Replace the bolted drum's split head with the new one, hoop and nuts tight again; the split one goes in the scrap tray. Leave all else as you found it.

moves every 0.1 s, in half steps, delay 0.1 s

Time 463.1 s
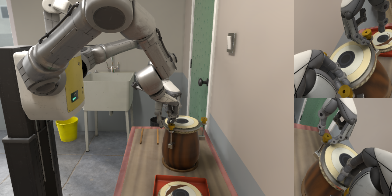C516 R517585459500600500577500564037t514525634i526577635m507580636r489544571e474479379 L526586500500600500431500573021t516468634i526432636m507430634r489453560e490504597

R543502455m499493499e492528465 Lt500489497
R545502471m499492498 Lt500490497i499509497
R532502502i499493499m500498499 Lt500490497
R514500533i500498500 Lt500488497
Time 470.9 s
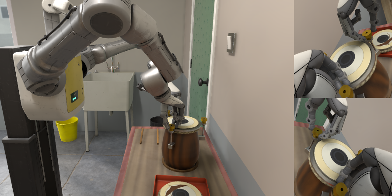C516 R522586457500600500583500555024t515531634i525570635m507571636r489544571e476482379 L525586500500600500431500573021t515468634i526432635m507431635r489453560e490504597

R496500500500592500500t500504499 Lt499490497i498508498m500502499
R500498500500604498500t500504499i500497500m500495499r500500497 Lt499491498
R500498502498606498500t500503499r500500497e553504588 Lt499491498
R498498502498606500500t500504499m500497499r500500497 Lt499491497
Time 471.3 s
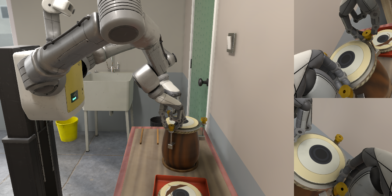C516 R522586457500600501599501486023t515532634i526570635m507571636r489544568e485486389 L525586500500600500431500573021t515468634i526432636m507430634r489453560e490504597

R496498502498606500500t500505499r500500497 Lt500491497
R496500500498606500500t500505499r500501498e543518590 Lt499491498
R498500500496592500500t500505499m499497499r500501498 Lt500489497i498509497m499503499
R496498500496552500500 Lt500487497i498510497m499504499
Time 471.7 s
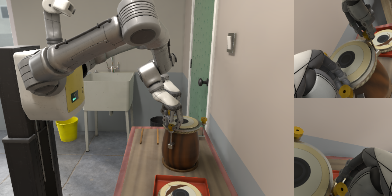C516 R522586457500600501562500422022t516532634i526570635m507571635r489545564e493489407 L525586500500600500431500573021t515468634i526432636m507430634r489453560e491504597

R496498500498516500500 Lt500487497
R498498498500502500500 Lt500488497
Lt500488497
R498498498500508500500 Lt500490497i498509497m500503499
